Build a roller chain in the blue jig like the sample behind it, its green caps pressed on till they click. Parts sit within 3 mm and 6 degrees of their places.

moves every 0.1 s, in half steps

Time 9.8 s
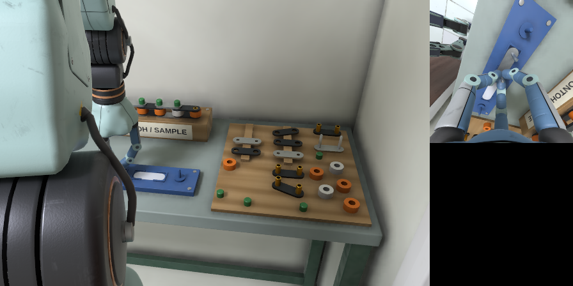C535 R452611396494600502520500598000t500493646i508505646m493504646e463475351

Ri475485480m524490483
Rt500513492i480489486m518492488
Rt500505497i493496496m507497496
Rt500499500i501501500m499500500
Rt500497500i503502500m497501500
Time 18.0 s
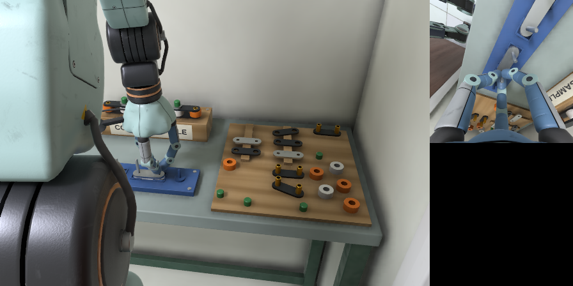C535 R472610392504600499521500598000t500493646i508503646m494505646e470473349

R501506502
hold
hold
R499502498i474487480m524487482
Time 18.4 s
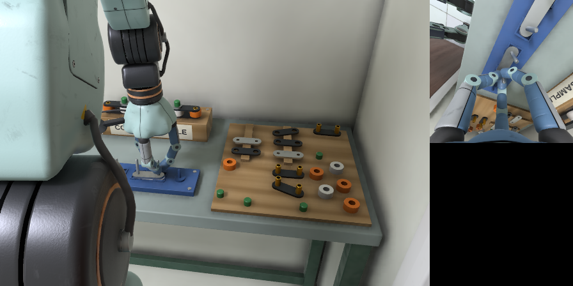C535 R472611392504600499521500598000t500497644i507497644m495505645e470473349

Ri477494485m522487483
Rt500510494i483494490m516489489
Rt500500499i495501498m504495497
Rt500490502i506507501m492502501
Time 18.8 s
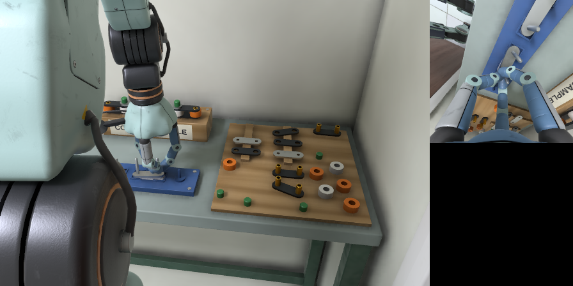C535 R473611392504600499521500598000t500496644i510497645m495506646e470473349

Rt500487502i506511501m490503500
Rt500488502m491503500
Ri503507501
Ri501503501
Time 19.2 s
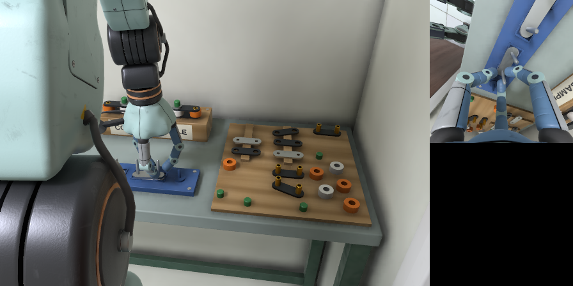C535 R472611392504600499521500598018t500483646i515507646m485508646e470474349

hold
hold
hold
R500498504495492503500
R499498507488486507500
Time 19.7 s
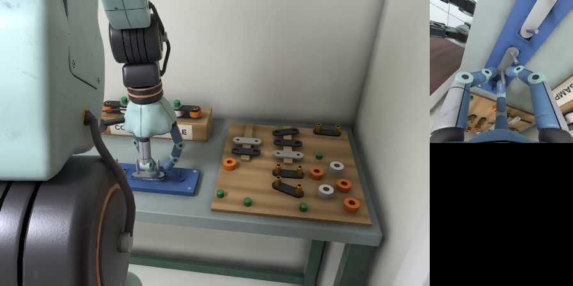C535 R472611393502600497517503598019t500482646i516509647m484509646e470474350

R499498507482482509500
R501498506484484508500
R500498504491490505500
R500500500496496502500
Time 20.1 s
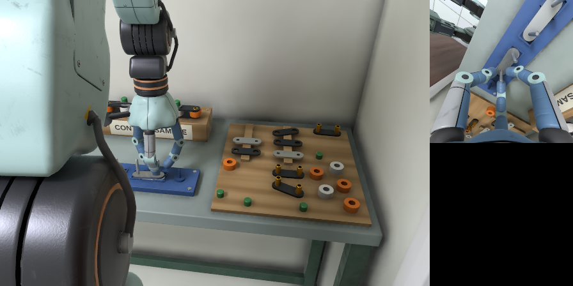C535 R472611394498599487508513599019t500482646i516509647m484509646e471476353

R500500500
hold
hold
Rt500504500i495498500m504498500
hold
